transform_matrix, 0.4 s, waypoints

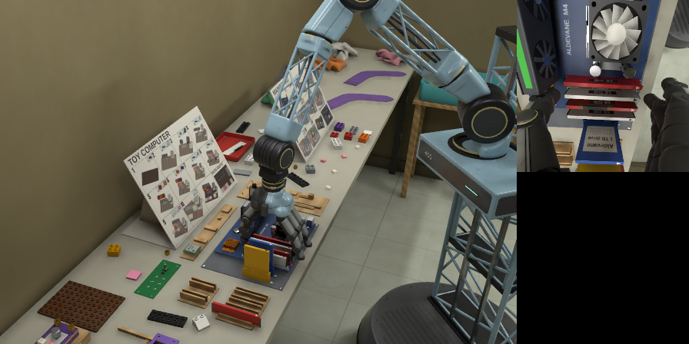R 660 -39 51, -1 -1 -100, -76 64 0, 138, tips 0 -82 176, 30 99 175, 0 79 178, -30 98 175. Camera 1098 1171 1015, -27 -82 -50, -95 30 1
matrix: -0.645 -0.764 -0.006 0.660 -0.764 0.645 -0.009 -0.039 0.010 -0.002 -1.000 0.051; gripper: 0.138; thumb: 0.000 -0.082 0.176; index: 0.030 0.099 0.175; middle: 0.000 0.079 0.178; ring: -0.030 0.098 0.175

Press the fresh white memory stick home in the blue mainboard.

matrix: -0.645 -0.765 -0.006 0.661 -0.764 0.645 -0.008 -0.039 0.010 -0.001 -1.000 0.063; gripper: 0.143; thumb: 0.000 -0.084 0.176; index: 0.030 0.123 0.158; middle: 0.000 0.082 0.178; ring: -0.030 0.122 0.160
